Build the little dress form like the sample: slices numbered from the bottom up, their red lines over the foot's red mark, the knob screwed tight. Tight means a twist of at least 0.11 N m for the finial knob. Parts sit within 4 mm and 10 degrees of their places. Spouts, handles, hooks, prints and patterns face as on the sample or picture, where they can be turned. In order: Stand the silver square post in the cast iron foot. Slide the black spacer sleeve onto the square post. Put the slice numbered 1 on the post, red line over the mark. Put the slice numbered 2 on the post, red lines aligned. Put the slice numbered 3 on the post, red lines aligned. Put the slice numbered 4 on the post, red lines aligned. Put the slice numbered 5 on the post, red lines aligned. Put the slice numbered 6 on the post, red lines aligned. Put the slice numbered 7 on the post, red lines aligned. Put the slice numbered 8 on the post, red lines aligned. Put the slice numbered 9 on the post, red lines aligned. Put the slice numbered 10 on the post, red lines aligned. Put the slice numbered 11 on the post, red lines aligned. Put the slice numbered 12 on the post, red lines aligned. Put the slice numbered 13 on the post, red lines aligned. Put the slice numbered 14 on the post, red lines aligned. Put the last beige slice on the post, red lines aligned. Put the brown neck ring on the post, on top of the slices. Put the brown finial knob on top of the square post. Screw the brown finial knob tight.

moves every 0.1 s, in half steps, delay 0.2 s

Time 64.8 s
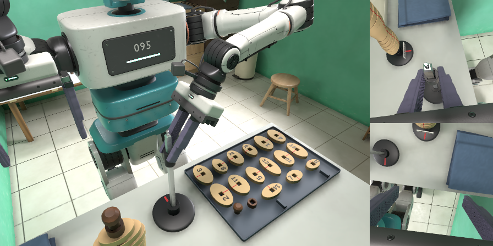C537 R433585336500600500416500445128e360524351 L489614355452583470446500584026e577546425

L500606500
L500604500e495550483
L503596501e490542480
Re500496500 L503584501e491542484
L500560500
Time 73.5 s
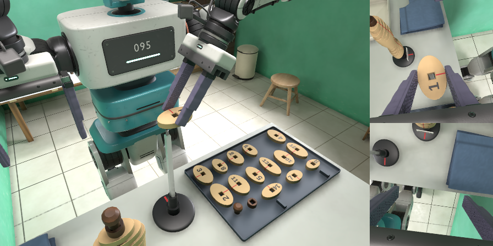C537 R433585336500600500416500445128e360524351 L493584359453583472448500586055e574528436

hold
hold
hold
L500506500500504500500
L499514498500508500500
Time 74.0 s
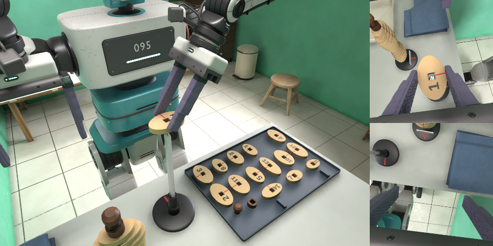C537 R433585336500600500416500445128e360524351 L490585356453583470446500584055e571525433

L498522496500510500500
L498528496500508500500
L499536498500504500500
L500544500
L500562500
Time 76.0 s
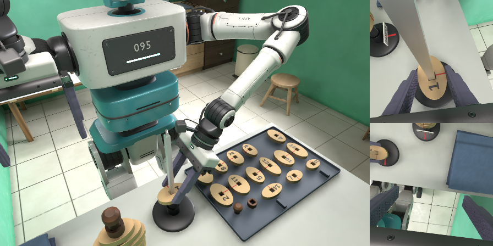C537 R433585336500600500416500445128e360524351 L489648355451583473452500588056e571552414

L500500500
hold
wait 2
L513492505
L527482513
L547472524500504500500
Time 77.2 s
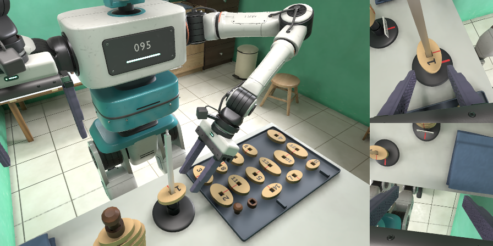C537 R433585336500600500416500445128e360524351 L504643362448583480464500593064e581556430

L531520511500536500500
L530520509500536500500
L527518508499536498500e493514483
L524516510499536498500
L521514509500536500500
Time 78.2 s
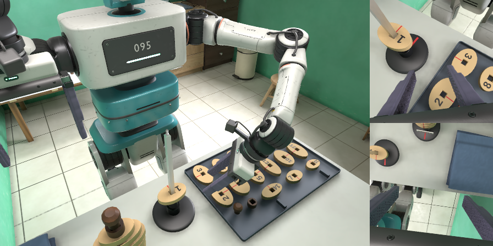C537 R433585336500600500416500445128e360524351 L517651368446583516529500596064e578568424

L516510506500534500500
L518510506500536500500
L518510506499536498500
L518510506499534498500e476500469
L518510506500534500500e474500470
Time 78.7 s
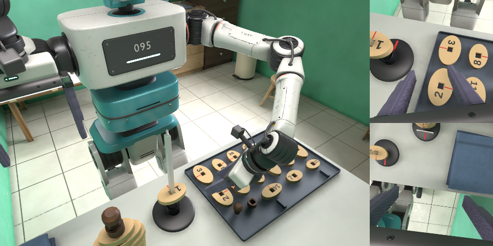C537 R433585336500600500416500445128e360524351 L522654369455583533559500580064e573571415

L517510504500534500500
L515518505500532500500
L514524503499526498500
L509528501499516498500
L503528501
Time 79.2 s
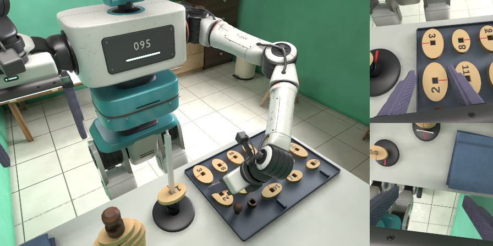C537 R433585336500600500416500445128e360523351 L527658371467583546582500558064e566573408

L501516502
hold
L500500500500500500500
L499500498
hold
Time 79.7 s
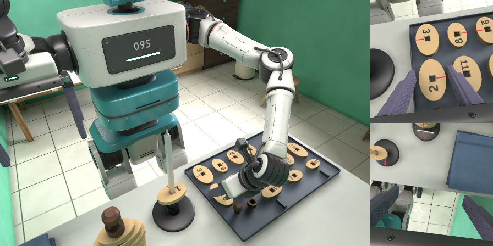C537 R433585336500600500416500445128e360523351 L527662371470583547584500554064e564576406

L500500500
L500502500
L500508500
L500514500
L500518500
L502518499
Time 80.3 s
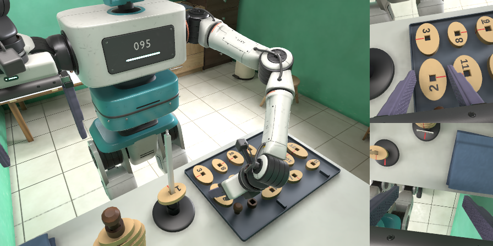C537 R433585336500600500416500445128e360523351 L527663371470583547584500554064e563576406

L504512500
L506506504
L504508505
L501514502
L500510500
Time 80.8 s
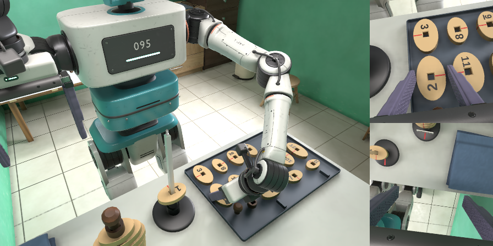C537 R433585336500600500416500445128e360523351 L528666371470583547584500554064e563578406

hold
hold
L500500500500500500460
L500500500500500500460
L500500500500500500460
L500500500500500500460
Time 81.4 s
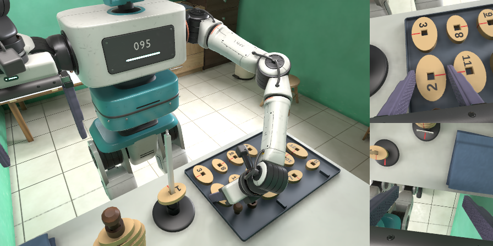C537 R433585336500600500416500445128e360523351 L528668371470583547584500554064e562579406

L500500500500500500490
L500500500500500500490
L500490500500500500490
L500474500
L500450500500494500500
L497424499500486500500
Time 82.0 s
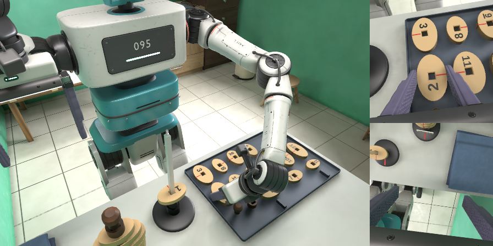C537 R433585336500600500416500445128e360523351 L528667371470583547584500554057e562579406

L495410498500476500500
L490408498501468502500e535446533
L490408496501464502500
L491410495503462501500
L490410496503462501500
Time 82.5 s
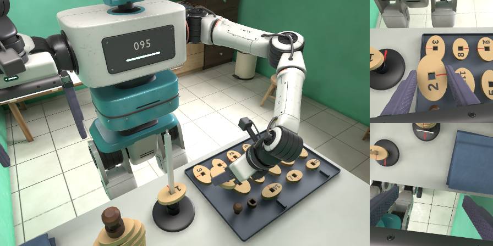C537 R433585336500600500416500445128e360523351 L527645371461583539571500570057e571567412

L490410496501464502500
L487414495501464502500
L484418492500464500500e516458539
L479422491500464500500e511454537
L476426489501462502500
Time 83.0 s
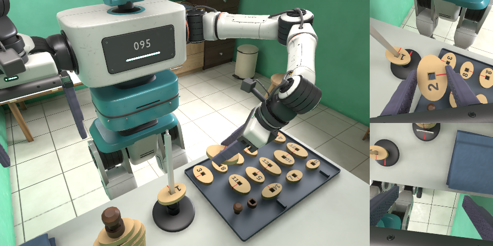C537 R433585336500600500416500445128e360523351 L524620369449583523542500591057e578555424

L471432488501462502500
L469434487501464502500
L464438487500464500500
L461442484500462500500
L459444485501462502500
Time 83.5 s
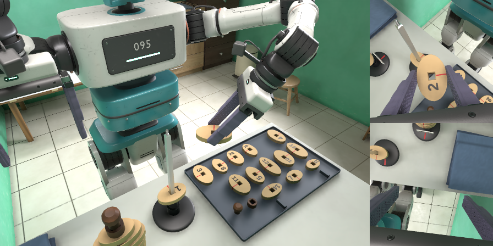C537 R433585336500600500416500445128e360523351 L515599366444583502504500600057e580543434

L459444485501464502500e491458515
L455452482500464500500e485452511
L451462482500462500500e481452506
L444478480500464500500
L438494476498464501500
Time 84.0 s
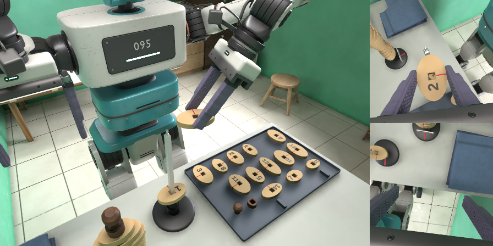C537 R433585336500600500416500445128e360523351 L504586361447583484472500596057e578533437

L441504479499470503500
L457504486501478502500
L477502492500488500500
hold
L500500500
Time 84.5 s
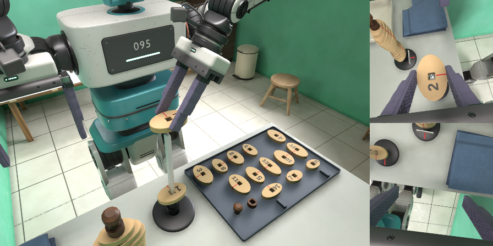C537 R433585336500600500416500445128e360523351 L490585356453583471447500585057e570522434

hold
hold
L498512496500498500500
L498524494
L498532496500498500500
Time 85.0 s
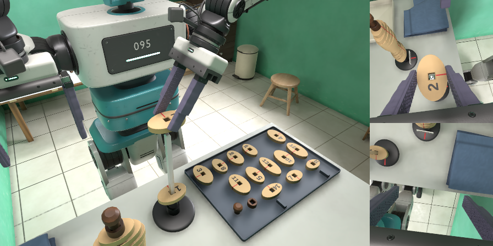C537 R433585336500600500416500445128e360523351 L490585356453583470446500584057e570521434

L499536498e499504492
L500548500e498506490
L500564500e500512485
L500582500e501520476
L500594500e498524470
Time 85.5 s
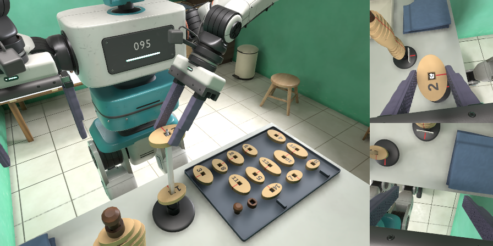C537 R433585336500600500416500445128e360523351 L489596355453583469445500583057e569523431

L500600500e494526466
L500600500e490526461
L500600500e487526458
L500600500e481524454
L502590499e477522455
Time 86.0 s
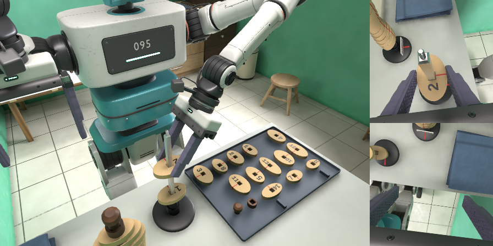C537 R433585336500600500416500445128e360523351 L489623355453583469445500584057e569530422

L503576501e483526464
L501552502e493526477
L500530500500500500510
L502514499500500500509
hold
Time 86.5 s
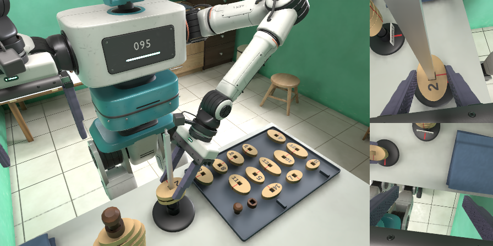C537 R433585336500600500416500445128e360523351 L489644355453583469445500584057e565538412

hold
hold
hold
L511490506e519508518
L527482517500500500528e545518544
L549478538e563526573
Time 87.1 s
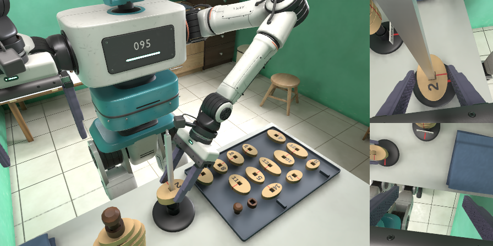C537 R433585336500600500416500445128e360523351 L490644356453583469445500584066e566539413

L563480556e572534598
L559506568e568556604
L550538577e555578600
L545554581502502499500e543584601
L542558580e528572599
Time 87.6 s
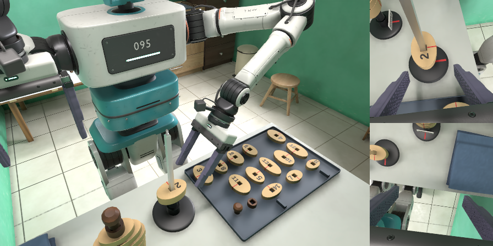C537 R433585336500600500416500445128e360523351 L503643369453583469445500584094e581548433

Re500498500 L537560571500502500500e516562591
L529558559e505546569
L517548536e500538541
L508538514e498532516
L503522503e499516503
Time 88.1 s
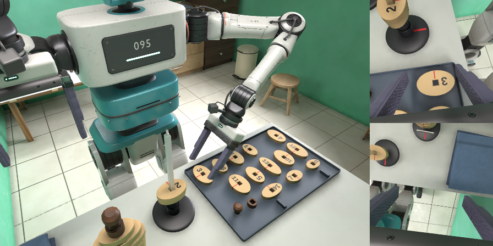C537 R433585336500600500416500445128e360523351 L513658389452583470446500584094e588566458

Le499504498
hold
hold
hold
hold
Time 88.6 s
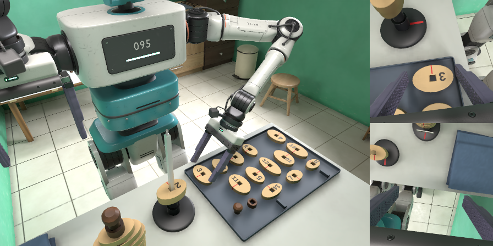C537 R433585336500600500416500445128e360523351 L514662389453583470446500584094e588570461

L500508500
L500516500
L500518500
L500516500
L501510497
L504504494
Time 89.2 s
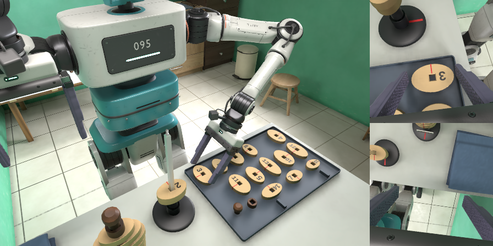C537 R433585336500600500416500445128e360523351 L513665389453583470446500584094e587572460

L505500491
L505502491
L502508495
L500514500
hold
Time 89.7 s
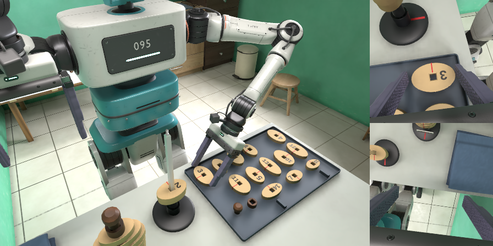C537 R433585336500600500416500445128e360523351 L514666388453583470446500584094e587572458

hold
L502500499
L502500499500500500460
L500500500500500500460
L500500500500500500460
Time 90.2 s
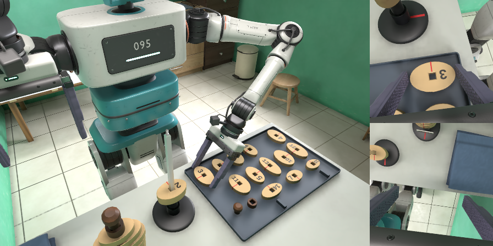C537 R433585336500600500416500445128e360523351 L514668388453583470446500584094e587573458

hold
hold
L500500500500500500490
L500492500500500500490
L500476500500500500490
